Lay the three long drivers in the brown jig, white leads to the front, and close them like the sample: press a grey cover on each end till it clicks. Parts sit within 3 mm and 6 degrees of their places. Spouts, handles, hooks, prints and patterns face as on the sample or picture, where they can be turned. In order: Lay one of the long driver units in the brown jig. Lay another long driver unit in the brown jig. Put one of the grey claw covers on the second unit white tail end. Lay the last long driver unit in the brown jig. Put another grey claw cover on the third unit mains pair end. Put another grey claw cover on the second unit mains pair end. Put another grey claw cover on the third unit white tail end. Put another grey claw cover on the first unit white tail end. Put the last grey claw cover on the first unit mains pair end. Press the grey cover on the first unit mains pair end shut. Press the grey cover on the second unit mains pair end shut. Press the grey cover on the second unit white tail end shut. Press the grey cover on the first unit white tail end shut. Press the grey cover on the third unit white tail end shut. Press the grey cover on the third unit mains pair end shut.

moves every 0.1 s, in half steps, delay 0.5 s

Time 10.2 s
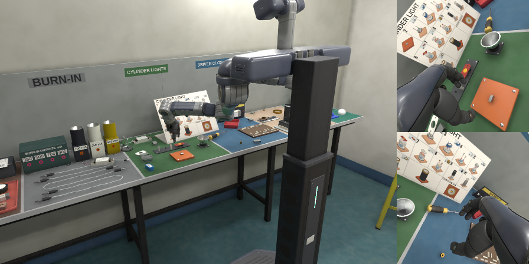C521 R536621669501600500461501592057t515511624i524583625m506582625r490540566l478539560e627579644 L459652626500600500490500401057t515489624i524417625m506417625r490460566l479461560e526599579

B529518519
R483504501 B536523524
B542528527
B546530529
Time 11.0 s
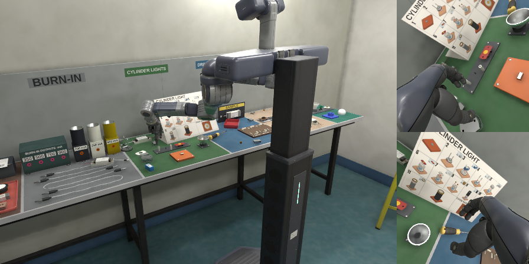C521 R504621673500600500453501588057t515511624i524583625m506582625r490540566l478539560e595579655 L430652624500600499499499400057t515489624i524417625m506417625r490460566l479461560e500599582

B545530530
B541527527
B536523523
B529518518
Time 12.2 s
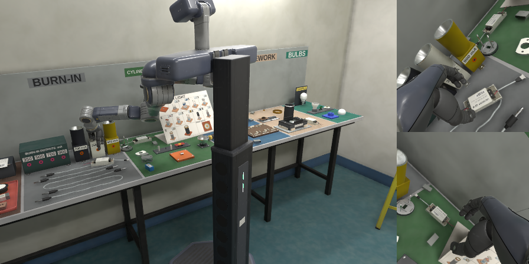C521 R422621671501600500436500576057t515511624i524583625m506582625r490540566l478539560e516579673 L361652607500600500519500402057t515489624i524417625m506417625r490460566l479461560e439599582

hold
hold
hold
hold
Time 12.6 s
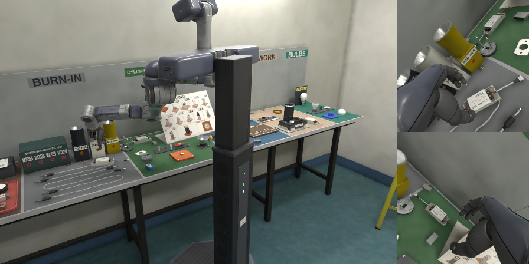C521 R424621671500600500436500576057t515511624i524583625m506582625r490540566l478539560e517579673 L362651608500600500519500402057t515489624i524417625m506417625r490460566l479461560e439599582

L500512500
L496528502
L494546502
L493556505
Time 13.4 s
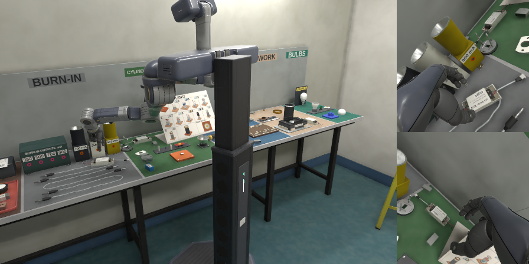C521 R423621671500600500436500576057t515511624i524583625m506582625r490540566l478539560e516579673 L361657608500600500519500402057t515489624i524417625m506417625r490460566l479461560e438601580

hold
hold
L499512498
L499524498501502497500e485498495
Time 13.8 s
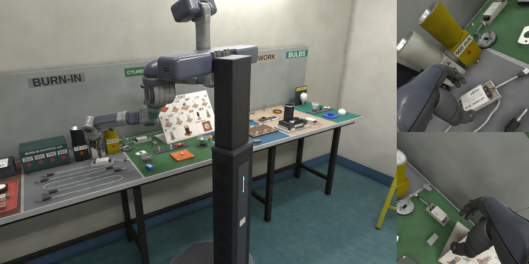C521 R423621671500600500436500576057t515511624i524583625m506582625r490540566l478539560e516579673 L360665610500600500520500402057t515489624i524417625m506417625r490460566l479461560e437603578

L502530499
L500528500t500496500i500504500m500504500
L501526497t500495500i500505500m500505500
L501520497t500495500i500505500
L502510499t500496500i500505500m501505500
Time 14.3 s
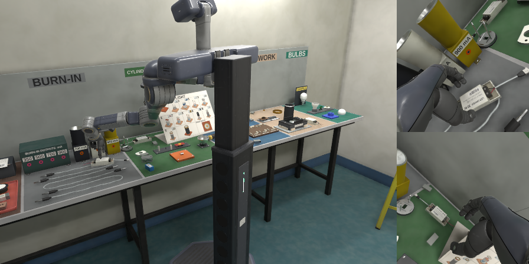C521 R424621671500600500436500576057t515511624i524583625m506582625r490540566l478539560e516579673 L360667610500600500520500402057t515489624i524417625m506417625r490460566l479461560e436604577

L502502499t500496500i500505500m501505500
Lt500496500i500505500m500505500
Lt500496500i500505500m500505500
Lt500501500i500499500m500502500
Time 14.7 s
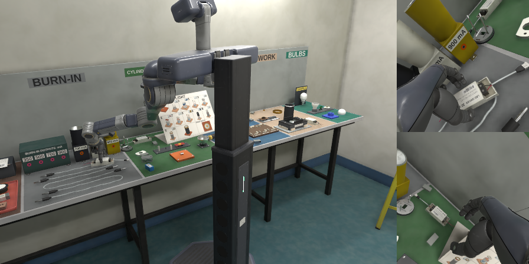C521 R423621671500600500436500576057t515511624i524583625m506582625r490540566l478539560e516579673 L360674610501600500519500402050t515486624i524421625m506420625r490460566l479461560e435605576

Lt500494499i500502499m500503499r500500499
Lt501487498i499505499m500505498r500500497l501499498
Lt501481496i499509498m500507497
R499502498 L501496497i499508499r500500497l501499497
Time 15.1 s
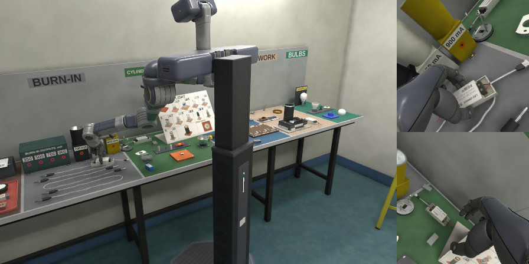C521 R423621671500600500436500576057t515511624i524583625m506582625r490540566l478539560e516579673 L360675610501600500519500402042t515483625i524426625m507426626r490460566l479461560e435605576

R491512504500502500500 L501480497i499509499m499509498r500500497
R479528513500504500500 L502458499l500500498
R466548523500508500500 L504432500500502500500r500500497l500500498
R454566530500510500500 L512416497l500500498e515474524
R447574533501510502500 L540420496500508500500e535480526
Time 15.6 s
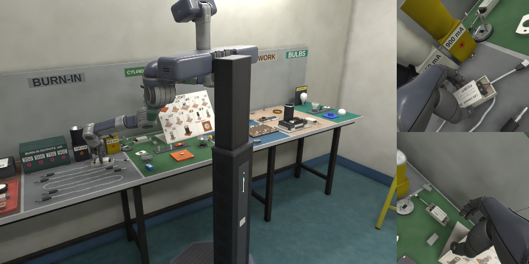C521 R423621671500600500436500576057t515511624i524583625m506582625r490540566l478539560e516580673 L360675610501600500519500402039t515481624i524427625m507427625r490460563l479460557e435605576

R445576534503510501500 L570434496500512500500t501483497r500499497l500499498e555494522
R448576535503512501500 L592456496500516500500e571508514
R451578534501510502500 L602472496500518500500e576514505
R459584526501508502500 L607482496499518498500r500499498l500499498e577518498
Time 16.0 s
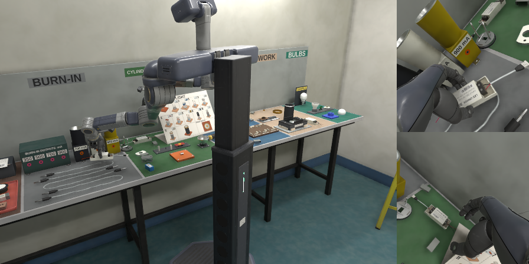C521 R416631676501600499440501580057t515511624i524583625m506582625r490540566l478539560e510583670 L361661610500600500518500402039t515481624i523427626m506427625r490460560l479460555e438602579

R469586520503506501500 L607484496499520498500e578516493
R484570509503504501500 L606484494499520498500e578514489
R494548502 L606484494499518498500r499498499e577512483
R500524500 L607484496499518498500e576512479
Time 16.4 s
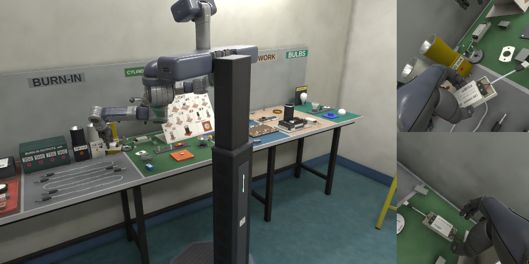C521 R404649684501600499446501584057t515511624i524583625m506582625r490540566l478539560e498588664 L379651609499600501508501400039t515481624i523427626m506427625r490459558l478459553e453603583

L601484497499518498500e571508477
L578488495499514498500e554504479
L553492497499510498500e535502485
L527498497e515500494
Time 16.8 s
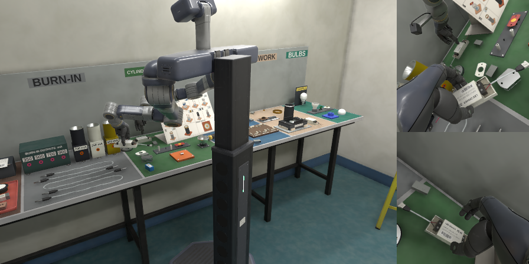C521 R400664687501600500449500586057t515511624i524583625m506582625r490540566l478539560e490593657 L402647609500600501494501400039t515481624i523427626m506427625r490458556l478458551e471606580

L507500497500502500500
L499498498
hold
R503500497
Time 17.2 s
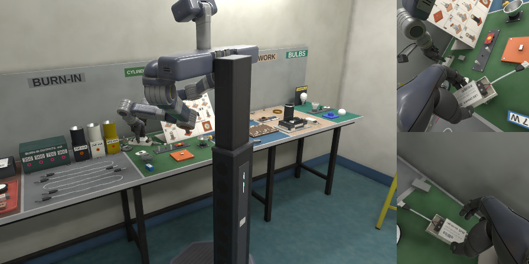C521 R400665687500600500449500586057t515511624i524583625m506582625r490540566l478539560e490593656 L419644608500600500483500401039t515481624i523427626m506427625r490457556l478458551e484608575

R506510498500502500500
R506522498
R506528498498502501500
R506528498t500505500i500496500m500496500
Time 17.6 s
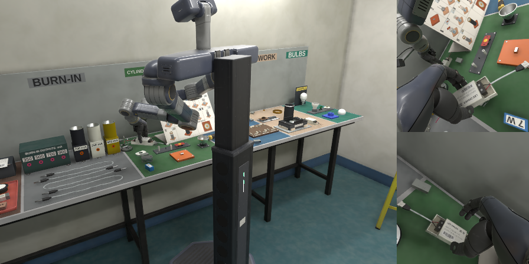C521 R399665687500600500449500586057t515511624i524583625m506582625r490540566l478539560e490593656 L420644608500600500482500402039t515481624i523427626m506427625r490457556l478458551e485608575

R503526497i500495500m500495500
R503522497t500505500i500495500m500495500
R502512499t500504500i500495500m500495500
R501502497t500504500i500495500m500495500
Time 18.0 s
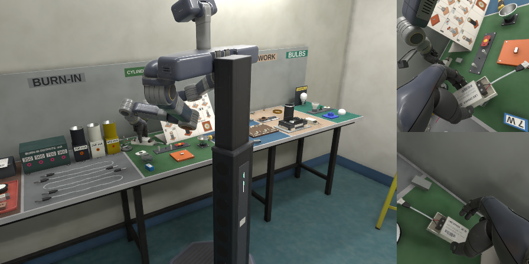C521 R400670687500600500450500587057t515511624i524583625m506582625r490540566l478539560e489595655 L420644608500600500482500402039t515481624i523427626m506427625r490457556l478458551e485608575

Rt500504500i500495500m500495500
Rt500504500i500495500m500495500
Rt500501500i500499500m500499500
Rt500508499i500497500m500497499r500500499l501500499
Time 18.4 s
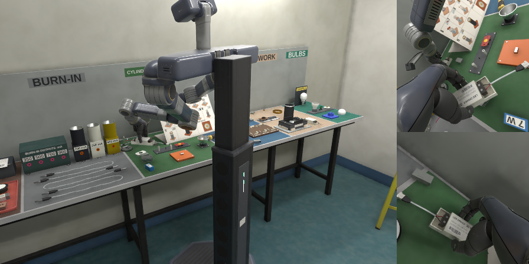C521 R401675687500600499450501587046t515516624i524577625m506577625r490540566l478539560e488597653 L420644609500600500482500402039t515481624i523427626m506427625r490457556l478458551e485608575

Rt501515498i499495499m500494498r500500497l501500497
Rt501518496i499492498m500492497
R501494497r500500497
R501478497t501518496i499490498m500490497r500500497l501500497
R502458499
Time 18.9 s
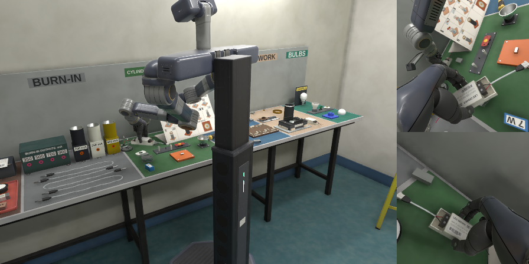C521 R401675687500600499450501587041t515517625i524574626m506574626r490540566l479539559e488597653 L420644609500600500482500402039t515481624i523427626m506427625r490457556l478458551e485608575

R501434502502500499500r500500497e510472524 Lt500483497
R500414504502496499500r500500497l500500498e511462530
R499404513502478499500e522460536
R501406519501460497500
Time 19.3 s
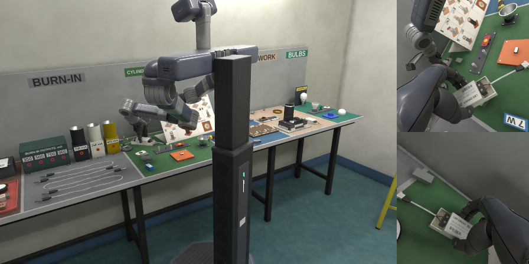C521 R401673687500600499450501587039t515519624i524573625m506573625r490540563l479539556e489596654 L420644609500600500482500402039t515481624i523427626m506427625r490457556l478458551e485608575

R511424506500450500500r500501498l500501498
R522444484498442501500
R533466460500440500500
R542484439500440500500r500501499l500501499e565506520
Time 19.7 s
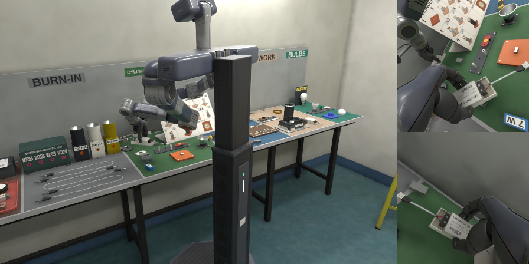C521 R400656689501600501444500583039t515519624i524573625m506573625r490540559l479539553e493589661 L420644608500600500482500402039t514481624i523427626m506427625r490457556l478458551e485608575

R548498423500440500500e565510514
R553504415500440500500e562516508
R558504412500440500500r499501499l500501500e560518503
R564502414499442498500e557514502
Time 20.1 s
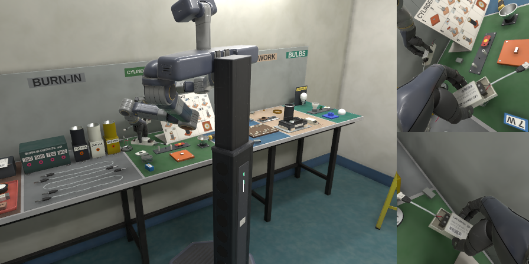C521 R405644687501600501415500553039t515519624i524573625m506573625r490541557l479540552e506587668 L420644609500600500482500402039t514481624i523427626m506427625r490457556l478458551e485608575

R570492425497448499500e559506501
R577482435497452499500e561502500
R583466454497464499500e565494501
R582458474499474498500
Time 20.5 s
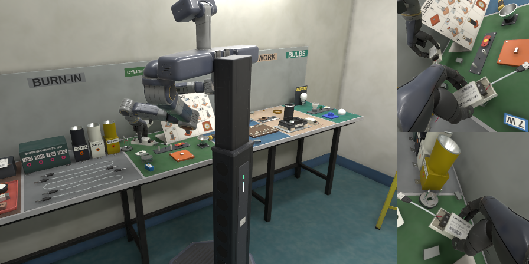C521 R416644670500600502401500511039t515519624i524573625m506573625r490542557l478541551e520590670 L420644609500600500482500402039t514481624i523427626m506427625r490457556l478458551e485608575

R566464487499482498500
R544476492497486497500
R520488496
R506496498499498498500
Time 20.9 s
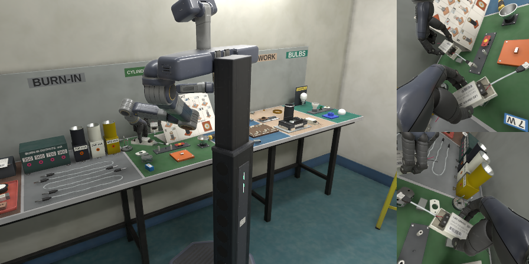C521 R432640656499600501403499476039t515519624i524573625m506573625r490542556l478542551e535590670 L420645609500600500482500402039t514481624i523427626m506427625r490457556l478458551e485608575

hold
hold
hold
B500496497
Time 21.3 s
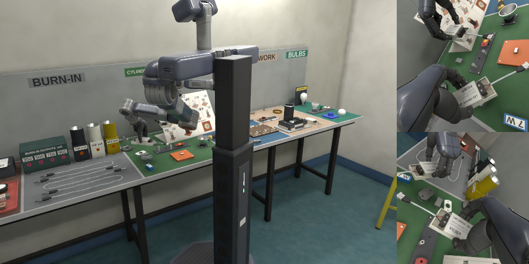C521 R443634655500600500406500466039t515519624i524573625m506573625r490542556l478542551e543589669 L420644609500600500482500402039t514481624i523427626m506427625r490457556l478458551e485608575

B500490491
Lt502482497i499509498m500508498 B500482484
B501474478
R506498504 B501467472
B500461467
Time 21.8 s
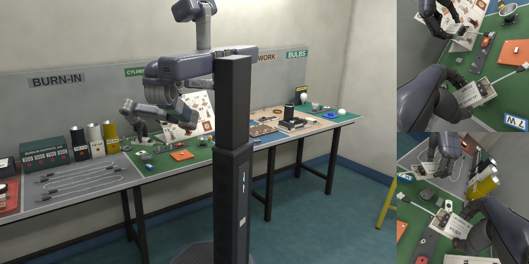C521 R443634655500600500406500466039t515519624i524573625m506573625r490542556l478542551e544589670 L420644609500600500482500402039t514481624i523427626m506427625r490457556l478458551e485608575

B500455462
B500450458
B499446454
B499443450
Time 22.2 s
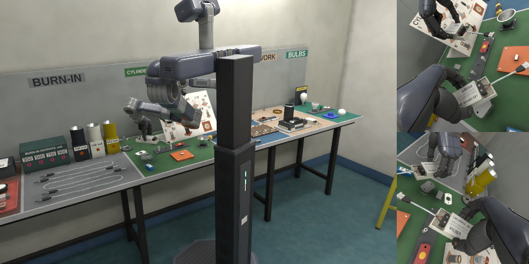C521 R454634665500600500404500471039t515519624i524573625m506573625r490542556l478542551e558589676 L429644620500600500477500403039t514481625i523427625m506427625r490457556l478458551e494608585

B499440448
B499438447
B499437446
B499437445
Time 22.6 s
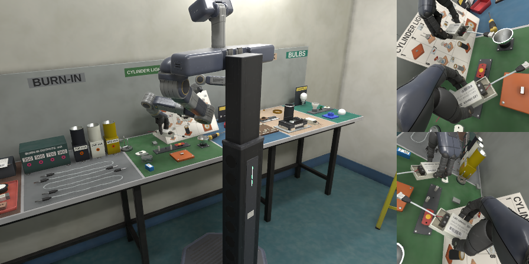C521 R482634686500600500401500483039t515519624i524573625m506573625r490542556l478542551e589589684 L452644645500600500465500406039t514481625i523427625m506427626r490457556l478458551e513608603

B498437446
B499439448
B499442450
B499446453
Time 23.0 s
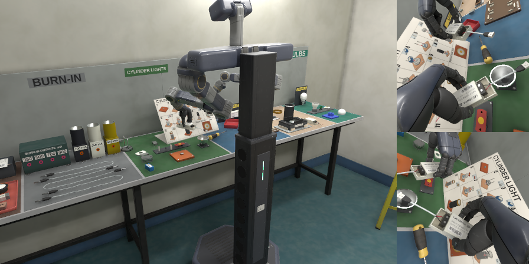C521 R523634709500600499400500499039t515519624i524573625m506573625r490542556l478542551e628589690 L486645673500600500451500413039t514481625i523427625m506427626r490457556l478458551e540608621

B499450457
B500455461
B501461466
B501467472
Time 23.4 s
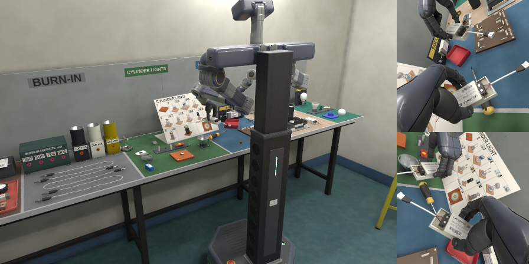C521 R568634725500600499401500515039t515519624i524573625m506573625r490542556l478542551e668589689 L526644695500600500437500422039t514481625i523427625m506427626r490457556l478458551e570608635

B500473477
B500480483
B500488490
hold
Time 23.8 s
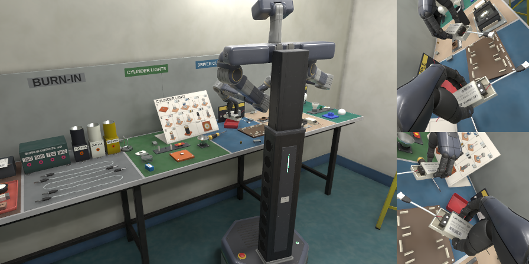C521 R605634732500600499404500528039t515519624i524573625m506573625r490542556l478542551e697589684 L559644708500600500428500431039t514481625i523427625m506427626r490457556l478458551e593608643

hold
hold
hold
hold
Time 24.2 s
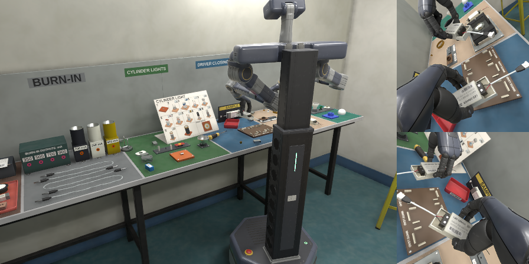C521 R623634734500600499406500534039t515519624i524573625m506573625r490542556l478542551e710589680 L576644712500600500424500436039t514481625i523427625m506427626r490457556l478458551e604608645

hold
hold
hold
hold
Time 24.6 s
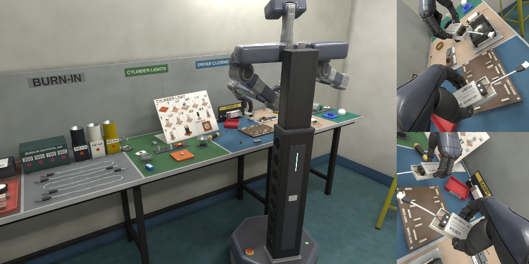C521 R622634733500600500406500534039t515519624i524573625m506573625r490542556l478542551e710589680 L575645712500600500424500436039t514481625i523427625m506427626r490457556l478458551e604608645

hold
L507516497500508500500
L517536495500516500500
L523562493500520500500
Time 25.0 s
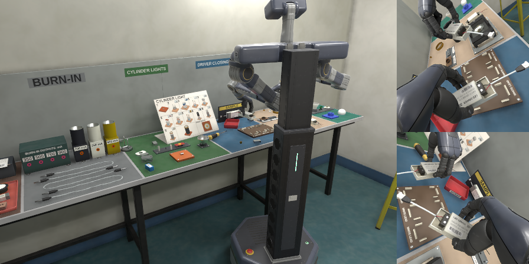C521 R624634733500600499406500534039t515519624i524573625m506573625r490542556l478542551e710589680 L577644712500600500423500436039t514481625i523427625m506427626r490457556l478458551e604608645

L525578492502520499500e487524479
L517572493502514499500e487518486
L507552495500508500500e491512493
L501526497
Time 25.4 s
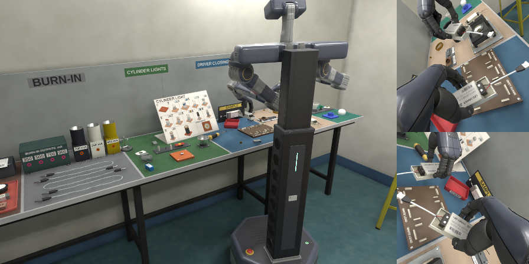C521 R623634733500600500406500534039t515519624i524573625m506573625r490542556l478542551e710589680 L578647712500600500421500439039t514481625i523427625m506427626r490457556l478458551e603609644

hold
hold
hold
L500508500501498497500
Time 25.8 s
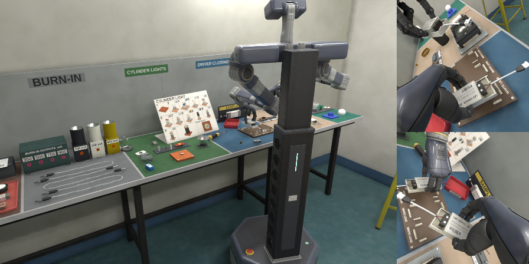C521 R623634733500600499406500534039t515519624i524573625m506573625r490542556l478542551e710589680 L582662712500600500414500449039t514481625i523427625m506427626r490457556l478458551e601614640

L501518502t503483497
L501522502
L501520502
L499518498
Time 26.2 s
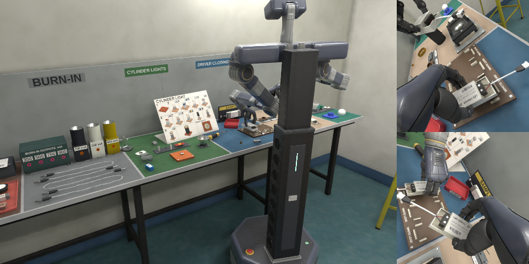C521 R623634733500600500406500534039t515519624i524573625m506573625r490542556l478542551e710589680 L582664711500600500414500450039t514481625i523427625m506427626r490457556l478458551e601614640

L497516499
L499508498
L499502498
hold
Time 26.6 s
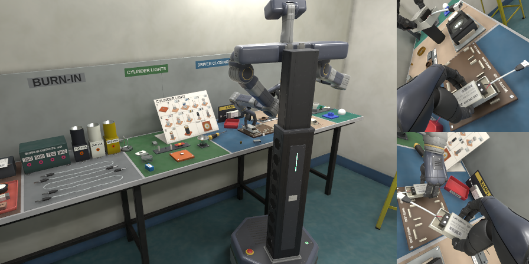C521 R623634734500600499406500534039t515519624i524573625m506573625r490542556l478542551e710589680 L583669712501600500414501449039t516481625i523427625m506427625r490457556l478458551e600615640

Lt501482496
R498500496500498500500 Lt501486497i500507498m500506498
R491510495500484500500 Lt500495500i500502500m500502500
R486524493500468500500 Lt500501500i500499500m500499500
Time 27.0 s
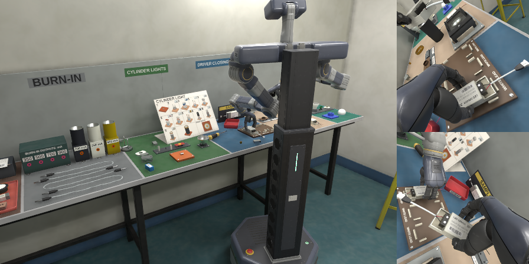C521 R623634733500600500406500534039t515519624i524573625m506573625r490542556l478542551e710589680 L583671712501600500414501449039t515481625i523428625m506427626r490457556l478458551e599616639

R480536493500452500500 Lt500502500i500498500m500498500
R476546490502440499500 Lt500503500i500497500m500497500
R474550489502434499500e452512540 Lt500504500i500496500m500496500
R474552489500436500500e446508542 L498496496i500495500m500495500r500502504l501502502
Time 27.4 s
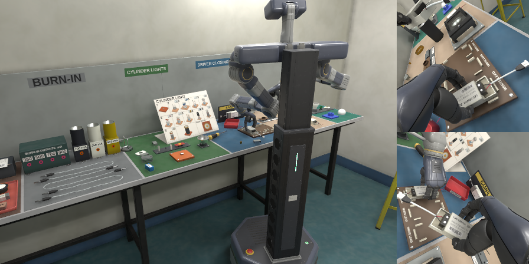C521 R623635733500600499404500529039t515519624i524573625m506573625r490542556l478542551e709590681 L583671712501600500414501449040t515482625i524427625m506427626r490457556l478458551e599616639

R476566490500440500500e440514538 L498478496t500501500r500501504l501503503
R479578491503448501500e439520530 L496460495i500498500r500502507l500501504
R486568493503466501500t502518496i500491498m499491498r500501499 L479446491500496500500r500500504l500501503
R496550495500484500500 L456444484500490500500t500503500i500497500m500497500r500500504e503490518
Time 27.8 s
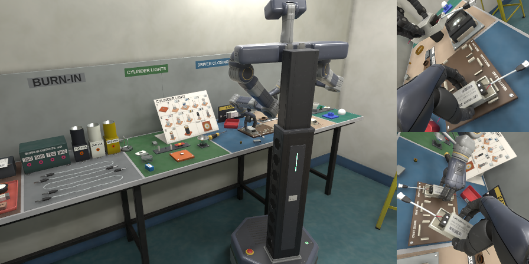C521 R618645732500600500401500488039t515519624i524573625m506573625r490542556l478542551e701593687 L583671713501600500414501449046t515485625i524424625m506424626r490457556l478458551e599616639

R498526496 L428454474500482500500r500500502l501500502e496496521
L406468468500476500500i500497500r500500502l501500502e484504524
R499498498502500499500 L396480464500472500500r500500502e474508526
L393486463498470501500l500500502e469510530
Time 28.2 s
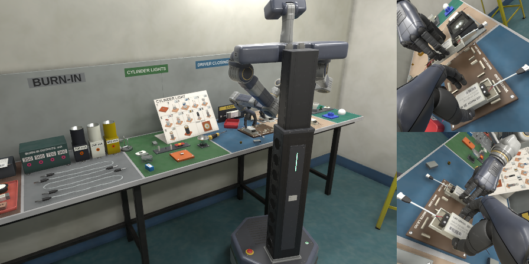C521 R614661731500600500412500452039t515519624i524573625m506573625r490542556l478542551e689597693 L581664712501600500415501448051t515486625i524421625m506420626r490459562l478460555e600614640

L391490463498470501500r500501501e463510535
L391492463500470500500r500501501l500500502e456512540
L393492463500468500500e452512540
L393492463500468500500e445510540
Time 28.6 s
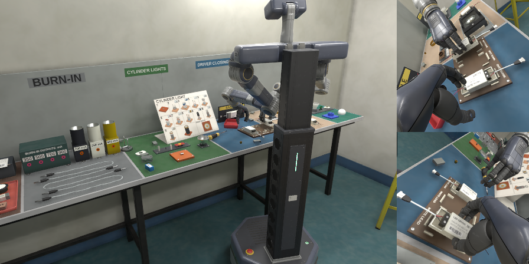C521 R614664730500600500413500450039t516519624i524573625m506573625r490543556l478542551e688598693 L562656706501600501425501434057t515489625i524417625m506417626r490459564l479461557e598615644

L393492463500470500500e437508542
L393492463500470500500e432508540
L396492464498470501500e427506537
L394490465498470501500e422502537
